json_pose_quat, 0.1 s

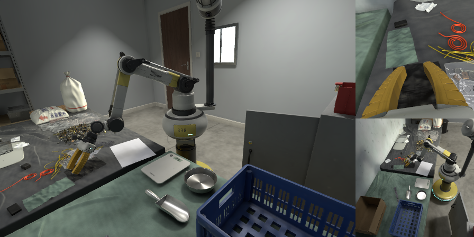R 457 -604 24, 58 -42 -70, -59 -81 0, 46. Camera 1204 13 565, -94 -5 -34, -3 100 -6
{"arm": {"position": [0.457, -0.604, 0.024], "rotation": [0.117, 0.878, -0.285, 0.367], "gripper": 0.046}}

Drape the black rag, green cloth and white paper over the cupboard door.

{"arm": {"position": [0.457, -0.604, 0.020]}}
